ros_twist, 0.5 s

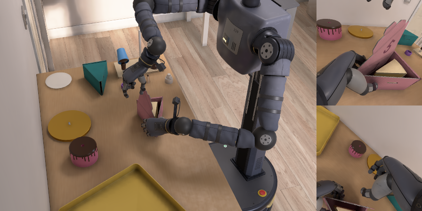R 570 9 1067, 0 0 -100, 100 -7 0, 29, tips 15 17 124, 15 77 125, 6 44 74, -10 40 66, -21 39 59. L 497 33 899, -24 -72 -65, -95 32 0, 38, tips 15 -17 125, 21 -71 126, 5 -68 125, -13 -62 121, -28 -65 109. Base. Camera 1024 1244 2167, -31 -68 -66, -91 42 0

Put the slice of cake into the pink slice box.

right_twist: {linear: {x: -0.005, y: 0.090, z: 0.000}, angular: {x: -0.01, y: 0.00, z: 0.15}}
right_gripper: {position: 0.029}
right_thumb: {thumb_x: 0.000, thumb_y: 0.000, thumb_z: 0.000}
right_index: {index_x: 0.000, index_y: 0.000, index_z: 0.000}
right_middle: {middle_x: 0.000, middle_y: 0.000, middle_z: 0.000}
right_ring: {ring_x: 0.000, ring_y: 0.000, ring_z: 0.000}
right_little: {little_x: 0.000, little_y: 0.000, little_z: 0.000}
left_twist: {linear: {x: -0.009, y: 0.079, z: 0.000}, angular: {x: 0.00, y: 0.00, z: 0.17}}
left_gripper: {position: 0.023}
left_thumb: {thumb_x: 0.000, thumb_y: 0.000, thumb_z: 0.000}
left_index: {index_x: 0.000, index_y: 0.000, index_z: 0.000}
left_middle: {middle_x: 0.000, middle_y: 0.000, middle_z: 0.000}
left_ring: {ring_x: 0.000, ring_y: 0.000, ring_z: 0.000}
left_little: {little_x: 0.000, little_y: 0.000, little_z: 0.000}
cmd_vel: {linear: {x: 0.000, y: 0.000}, angular: {z: -0.148}}
